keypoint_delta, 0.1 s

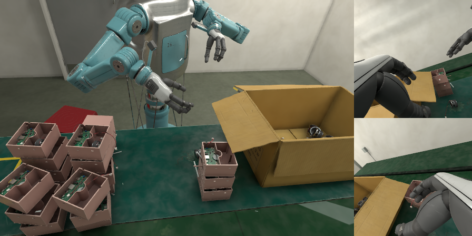R 42 378 597, 81 46 35, 26 26 -93, 60, tips 15 9 124, 21 84 126, 4 85 125. L 160 357 873, -20 80 -56, -38 46 80, 61, tips 15 -9 124, 21 -85 126, 4 -85 125. Camera 671, 2 62 79, 100 -3 0

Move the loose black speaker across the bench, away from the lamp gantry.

R494542504496529477491508497t500502500i500497500m500497500 L496526495512504511498514516t500499500i500502500m500501500
